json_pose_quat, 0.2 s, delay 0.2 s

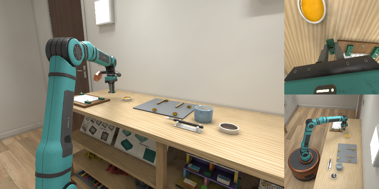R 591 519 915, 0 -1 -100, -84 -54 0, 21. Base. Camera 36 -621 1180, 58 78 -23, 80 -60 -2
{"arm": {"position": [0.591, 0.519, 0.915], "rotation": [0.002, 0.878, -0.479, 0.004], "gripper": 0.021}, "base": [0.000, 0.000, 0.000]}

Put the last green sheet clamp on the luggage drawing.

{"arm": {"position": [0.505, 0.602, 0.923], "rotation": [0.004, 0.854, -0.520, -0.001], "gripper": 0.000}}
